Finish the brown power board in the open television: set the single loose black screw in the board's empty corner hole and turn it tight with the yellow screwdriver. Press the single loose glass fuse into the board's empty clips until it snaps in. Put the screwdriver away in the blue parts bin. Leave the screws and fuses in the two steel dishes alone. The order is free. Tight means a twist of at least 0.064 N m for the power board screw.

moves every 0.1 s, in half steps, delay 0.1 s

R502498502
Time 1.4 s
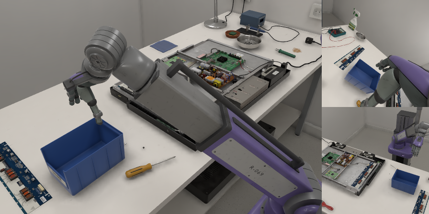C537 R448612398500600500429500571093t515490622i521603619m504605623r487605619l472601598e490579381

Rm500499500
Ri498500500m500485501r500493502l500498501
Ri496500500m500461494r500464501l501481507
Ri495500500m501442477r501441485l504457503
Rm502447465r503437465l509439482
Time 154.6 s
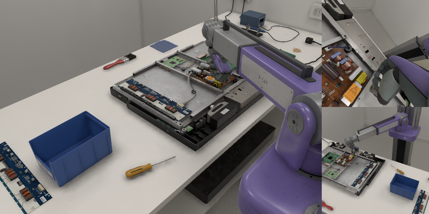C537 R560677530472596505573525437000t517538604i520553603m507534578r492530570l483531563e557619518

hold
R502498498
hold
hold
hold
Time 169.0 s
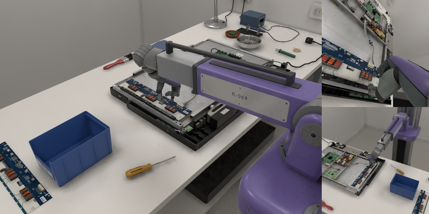C537 R499672487500597478584512553022t515519622i516576623m506536587r491531578l482532570e497617463

R453502443500462498500
R457502442499464496500
R459502441502462498500
R461502441502462498500
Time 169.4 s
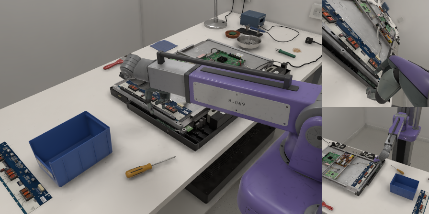C537 R491673476508597479569510572025t515517622i516577623m506536587r491531578l482532570e490618448

R462502438502462498500
R462502438502464498500
R466502438502464498500
R468502437502462498500
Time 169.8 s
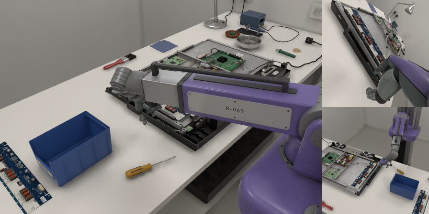C537 R481674461517597484543507590025t515517622i516577623m506536587r491531578l482532570e487619431

R470502435502462498500
R470502435502462498500
R474502436502462500500
R476502436502462500500
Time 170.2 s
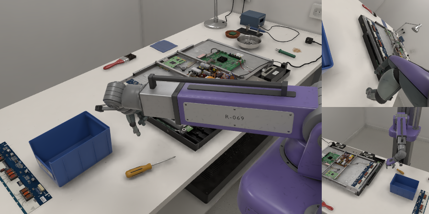C537 R475675449522597491519505598025t515517622i516577623m506536587r491531578l482532570e487620415

R480502435502464500500
R480502435502462500500
R482502434502462500500
R484504436502464500500
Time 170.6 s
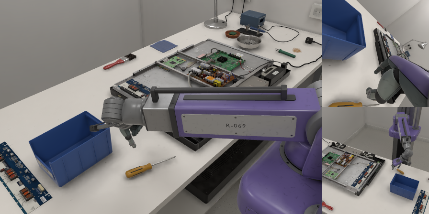C537 R471675435524597500491502600025t515517622i516577623m506536587r491531578l482532570e489621401

R488504441502464500500
R489504447502462500500
R490508453502466500500
R491512459502474500500
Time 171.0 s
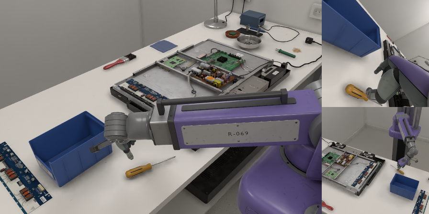C537 R467676423524597509464500593025t515517622i516577623m506536587r491531578l482532570e494623390

R493516467500486500500
R495520477
R497520486
hold
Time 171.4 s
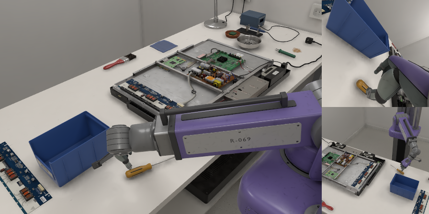C537 R466680417524596512456500590025t515517622i516577623m506536587r491531578l482532570e494626385

hold
hold
hold
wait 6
R507510505
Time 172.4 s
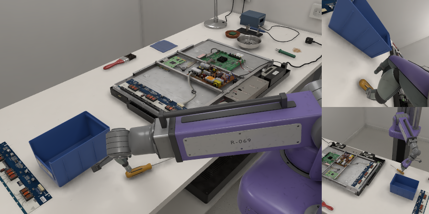C537 R466681416524596511456500590025t515517622i516577623m506536587r491531578l482532570e494626385

R512522508
R516536509500498502500
R516546509
R512544508
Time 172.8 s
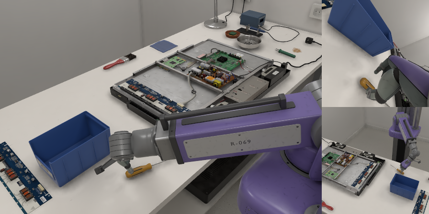C537 R468687418523597512455500589025t515517622i516577623m506536587r491531578l482532570e497632387

R505538503
R502530502
R502520502
R502510502
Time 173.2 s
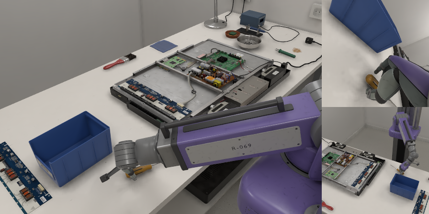C537 R469695418523597512455500589025t515517622i516577623m506536587r491531578l482532570e497638387

R502502500
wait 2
Rt500502500i500498500
Rt500505500i500495500
hold
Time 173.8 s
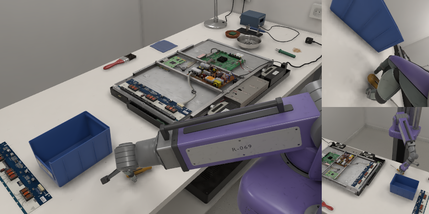C537 R469696418523597512455500589024t515518622i516577623m506536587r491531578l482532570e497638387

Rt500504500
Rt500503500i500496500
Rt499503500i499497500
Rt499503500i499497500
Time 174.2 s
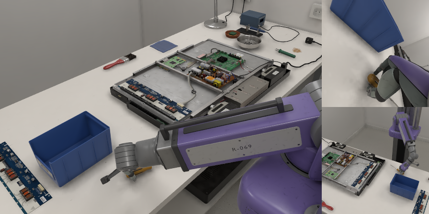C537 R469696418523597512455500589016t515523622i516571623m506536587r491531578l482532570e497638387

Rt500504500i500496500
Rt500504500i500496500
Rt500504500i500495500
Rt500504500i501495499
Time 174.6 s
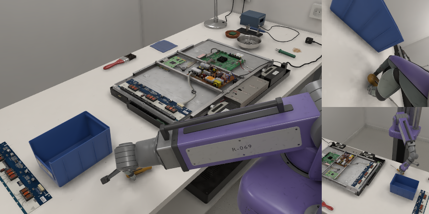C537 R469696418523597512455500589009t515527622i515566623m506536587r491531578l482532570e497638387

Rt500504500i501495499
Rt500501500i500501500
Rt501507498i501494499m500499498r500500498l500500499
Rt502514495i502487497m500498496r500499496l501500497
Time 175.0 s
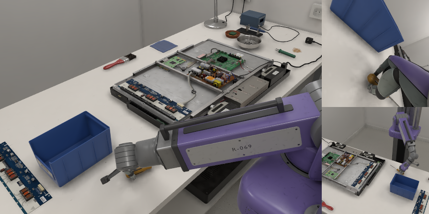C537 R469696418523597512455500589007t515529622i516565622m506536587r491531578l482532570e497638387

Rt502517493i503481495m500498496l502499496
Rm500498496r500499496l502500496
Rt501515494m500498496r500499496l502500496
Rt501516495m500498496r500499496l501499496
